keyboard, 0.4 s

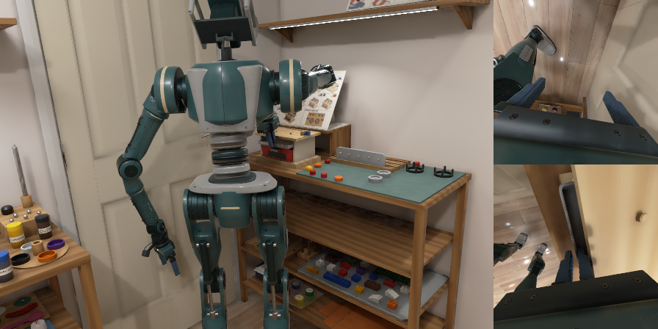R 97 420 1798, 17 98 13, 72 -21 66, 11. L -383 873 1505, 16 98 12, -62 0 79, 110. Base. Camera 1387, -2 28 96, 100 6 0

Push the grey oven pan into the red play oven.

R> a20 r15 s18 i12 l11
